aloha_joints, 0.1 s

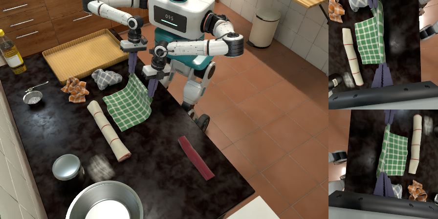R joints 100 31 -91 125 -98 87 30, 401 -70 898, 31 5 -95, 86 -43 26, 2. L joints 114 37 -110 109 95 -68 -42, 483 117 898, 25 -10 -96, -88 39 -27, 2. Torso joints 275. Base. Camera 1216 708 1897, -53 -37 -77, -57 82 0
[1.995, 0.637, -1.928, 1.910, 1.659, -1.189, -0.740, 0.02, 1.754, 0.535, -1.591, 2.179, -1.716, 1.519, 0.518, 0.02, 0.275, 0.000, 0.000, 0.000]

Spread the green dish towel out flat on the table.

[1.974, 0.663, -1.948, 1.954, 1.653, -1.190, -0.727, 0.00, 1.713, 0.519, -1.605, 2.209, -1.735, 1.495, 0.563, 0.00, 0.275, 0.000, 0.000, 0.000]
